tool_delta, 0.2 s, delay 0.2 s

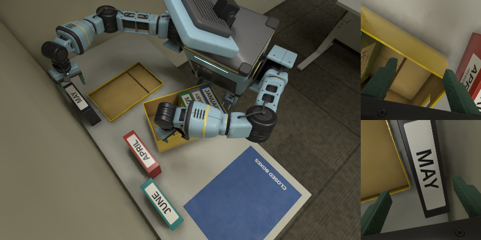R -514 804 598, -8 99 -7, -75 -11 -65, 87. L -21 806 342, 10 99 7, -77 12 -62, 65. Base. Camera 1022, 1 89 46, 100 -1 0

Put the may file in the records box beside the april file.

R501503509 L500500500500500500500 B500500500
